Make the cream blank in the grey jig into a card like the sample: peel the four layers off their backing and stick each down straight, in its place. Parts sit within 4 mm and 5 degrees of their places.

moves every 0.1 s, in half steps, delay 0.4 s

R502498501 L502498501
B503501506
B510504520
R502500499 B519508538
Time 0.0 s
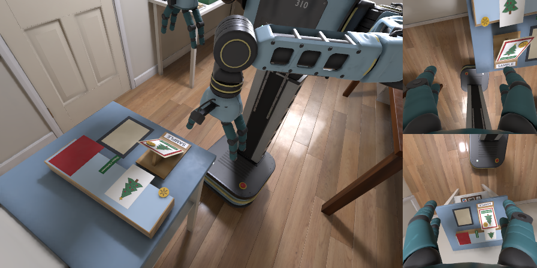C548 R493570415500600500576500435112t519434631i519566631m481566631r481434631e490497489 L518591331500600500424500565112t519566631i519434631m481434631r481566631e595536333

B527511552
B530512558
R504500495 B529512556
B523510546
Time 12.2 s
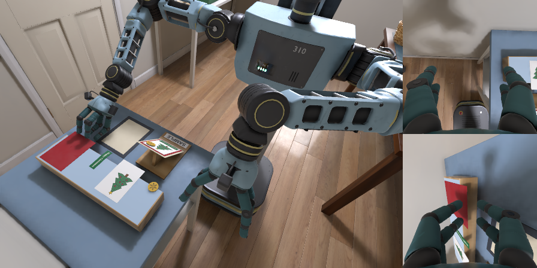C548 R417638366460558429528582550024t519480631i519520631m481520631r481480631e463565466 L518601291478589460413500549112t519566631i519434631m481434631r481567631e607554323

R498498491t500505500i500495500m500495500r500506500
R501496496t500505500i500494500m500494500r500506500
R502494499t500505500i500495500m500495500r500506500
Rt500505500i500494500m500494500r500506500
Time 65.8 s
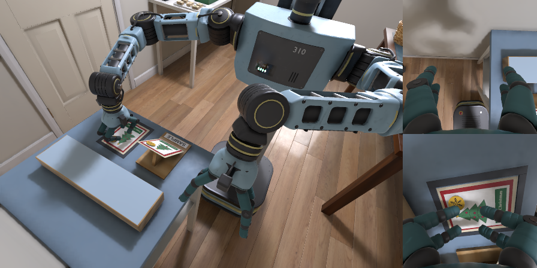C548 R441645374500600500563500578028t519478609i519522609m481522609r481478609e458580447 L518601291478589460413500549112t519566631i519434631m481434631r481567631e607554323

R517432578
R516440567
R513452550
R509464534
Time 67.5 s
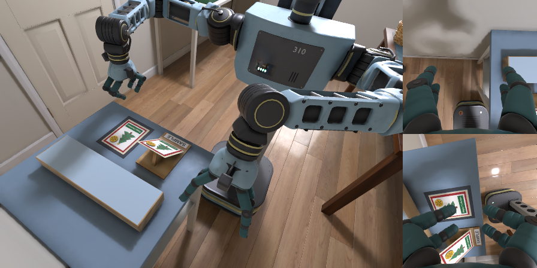C548 R446619398500600500563500578039t519472612i519527611m481528612r481473612e466565472 L518601291478589460413500549112t519566631i519434631m481434631r481567631e607554323

done
